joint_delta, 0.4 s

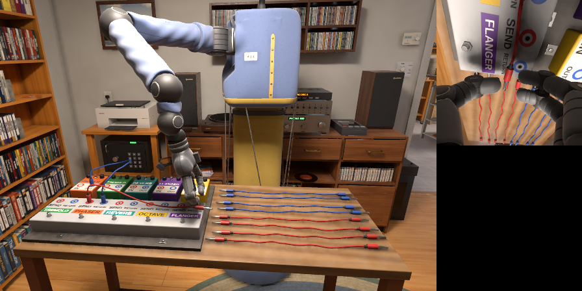R joints 98 36 -124 90 -50 16 -42, 807 -214 98, -3 25 -97, -99 -13 0, 23, tips 0 -23 159, 15 22 160, -15 22 160. Torso joints 816. Base. Camera 1541 -42 537, -94 -13 -33, -13 99 -1

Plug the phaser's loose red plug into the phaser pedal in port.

R479506514505509467564499t500500500i500500500m500500500 B500500500
